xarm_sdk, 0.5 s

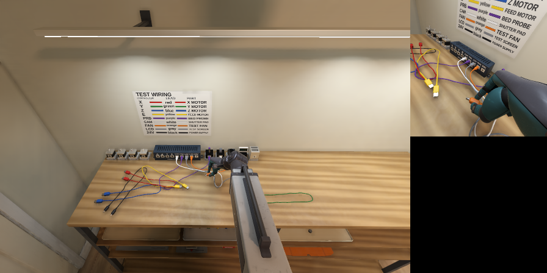R 621 -64 940, -1 35 -94, 100 1 0, 0, tips 16 37 122, 16 60 122, 7 33 70, -8 29 64, -17 31 56. Base. Camera 35 145 1704, 74 -23 -64, -30 -95 0
arm.set_servo_cartesian([621.3, -64.3, 939.9, -179.9, -20.5, 90.7])
arm.set_gripper_position(0)
arm.move_thumb(16.0, 37.4, 122.0)
arm.move_index(16.1, 59.7, 121.8)
arm.move_middle(7.1, 32.7, 70.0)
arm.move_ring(-7.6, 29.1, 63.8)
arm.move_little(-17.2, 31.1, 56.5)
base.move(0.0, 0.0, 0.0)

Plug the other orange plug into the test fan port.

arm.set_servo_cartesian([655.6, -121.9, 946.6, -179.9, -20.3, 56.4])
arm.move_thumb(18.5, 55.6, 114.6)
arm.move_index(18.2, 44.8, 117.8)
arm.move_middle(7.1, 32.4, 70.5)
arm.move_ring(-7.8, 28.9, 63.2)
arm.move_little(-16.3, 30.5, 57.9)
base.move(-0.1, -0.1, 0.0)
